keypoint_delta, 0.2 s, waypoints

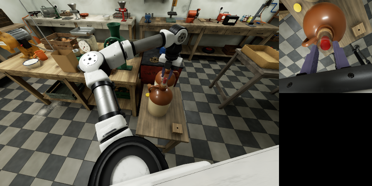R 163 365 448, 1 100 0, 88 -1 -47, 31. Base. Camera 747, 0 76 65, 100 0 0

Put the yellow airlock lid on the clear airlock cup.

R500500500495500503504500498 B500500500
